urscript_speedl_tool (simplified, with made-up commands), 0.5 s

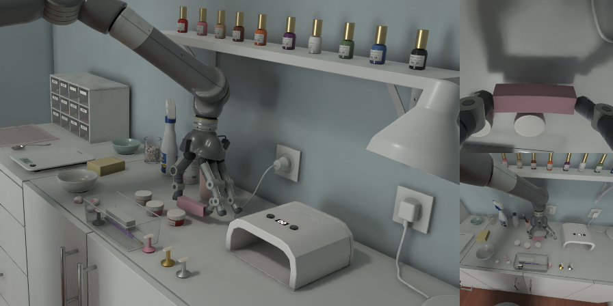R -58 491 1214, -9 99 -14, 75 -2 -66, 90, tips 0 -60 176, 30 114 166, 0 53 178, -30 116 164. Camera 543, 2 29 96, 100 -6 0

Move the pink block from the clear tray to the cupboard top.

speedl(in_tool([0.011, 0.000, 0.038, 0.00, 0.00, 0.00]), a=5)
rq_move(88)
set_thumb([0.000, -0.010, 0.000])
set_index([0.000, 0.009, -0.006])
set_middle([0.000, 0.021, 0.000])
set_ring([0.000, 0.018, -0.014])
